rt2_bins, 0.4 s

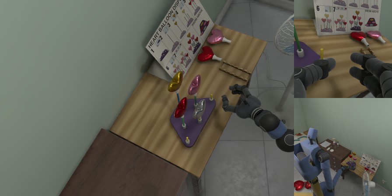R 667 -414 120, 80 -37 -48, -35 -93 13, 27, tips 0 -25 177, 15 24 178, -15 24 178. Base. Camera 434 237 1526, 35 -29 -89, -83 -54 -16

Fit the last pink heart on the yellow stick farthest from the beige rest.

0 166 65 128 130 180 121 208 128 128 128 128 128 128 128 128 128 128 128 128
